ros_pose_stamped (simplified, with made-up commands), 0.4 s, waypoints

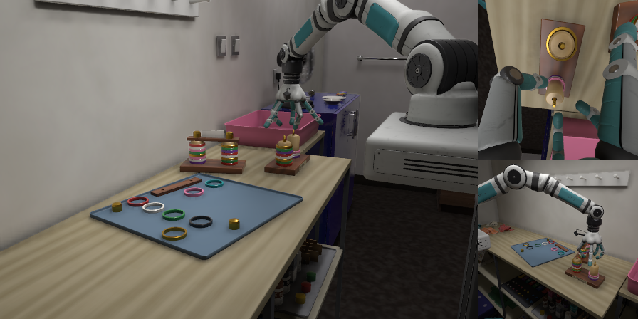R 555 -486 150, 0 0 -100, 74 -67 0, 62, tips 0 -39 141, 111 -36 131, 23 32 141, -23 31 140, -107 -35 134. Base. Camera 36 965 443, 43 -86 -27, -89 -45 0
pose: {position: {x: 0.5550, y: -0.4859, z: 0.1503}, orientation: {x: -0.915, y: -0.404, z: 0.001, w: 0.002}}
gripper: {position: 0.0622}
thumb: {thumb_x: 0.0000, thumb_y: -0.0388, thumb_z: 0.1409}
index: {index_x: 0.1107, index_y: -0.0362, index_z: 0.1312}
middle: {middle_x: 0.0233, middle_y: 0.0320, middle_z: 0.1406}
ring: {ring_x: -0.0229, ring_y: 0.0314, ring_z: 0.1402}
little: {little_x: -0.1073, little_y: -0.0349, little_z: 0.1342}
base: {forward: 0.0000, left: 0.0000, turn_left: 0.000}

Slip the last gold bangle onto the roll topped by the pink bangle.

pose: {position: {x: 0.5601, y: -0.3618, z: 0.1612}, orientation: {x: -0.911, y: -0.411, z: 0.002, w: 0.004}}
gripper: {position: 0.0617}
thumb: {thumb_x: 0.0000, thumb_y: -0.0389, thumb_z: 0.1408}
index: {index_x: 0.1126, index_y: -0.0366, index_z: 0.1295}
middle: {middle_x: 0.0233, middle_y: 0.0324, middle_z: 0.1407}
ring: {ring_x: -0.0229, ring_y: 0.0313, ring_z: 0.1402}
little: {little_x: -0.1114, little_y: -0.0366, little_z: 0.1302}
base: {forward: 0.0000, left: -0.0001, turn_left: 0.000}
